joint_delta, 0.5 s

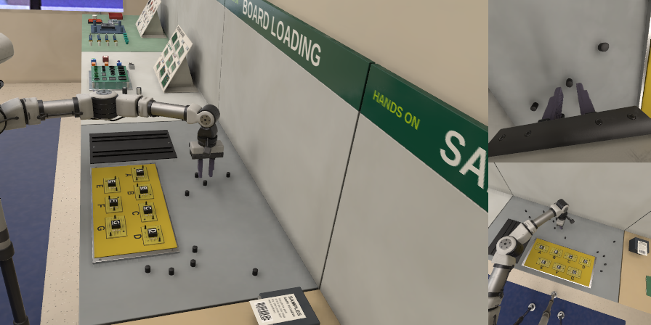R joints 28 90 88 47 92 92 59, 674 -534 898, 0 0 -100, -73 69 0, 27. Torso joints 629. Base. Camera -517 -1285 1729, 78 39 -48, 49 -87 9

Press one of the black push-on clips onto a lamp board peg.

R503482508499507482500500
